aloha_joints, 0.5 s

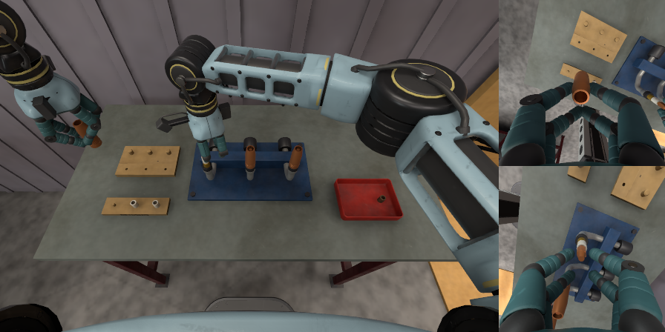R joints 88 -4 -93 68 -90 86 -129, 464 92 184, 0 0 -100, 93 36 0, 19, tips 18 -17 131, 19 18 131, -19 18 131, -19 -18 131. L joints 99 73 -92 109 -85 96 -31, 439 338 263, 0 0 -100, 39 -92 0, 16, tips 19 15 130, 19 -17 130, -19 -4 127, -19 5 127. Torso joints 796. Base. Head 0 57. Camera 125 3 633, 55 0 -84, 0 -100 0
[1.733, 1.279, -1.597, 1.904, -1.485, 1.675, -0.545, 0.14, 0.019, 0.015, 0.130, 0.019, -0.017, 0.130, -0.019, -0.004, 0.127, -0.019, 0.005, 0.127, 1.543, -0.066, -1.630, 1.193, -1.574, 1.507, -2.251, 0.17, 0.018, -0.017, 0.131, 0.019, 0.018, 0.131, -0.019, 0.018, 0.131, -0.019, -0.018, 0.131, 0.796, 0.000, 0.000, 0.000, 0.003, 0.990]

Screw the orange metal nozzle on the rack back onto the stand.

[1.733, 1.279, -1.597, 1.904, -1.485, 1.676, -0.544, 0.01, 0.019, -0.015, 0.113, 0.019, 0.028, 0.095, -0.019, 0.026, 0.102, -0.019, -0.025, 0.103, 1.542, -0.077, -1.632, 1.173, -1.575, 1.506, -2.412, 0.16, 0.018, -0.017, 0.131, 0.019, 0.017, 0.131, -0.019, 0.017, 0.131, -0.019, -0.018, 0.131, 0.796, 0.000, 0.000, 0.000, 0.004, 0.990]
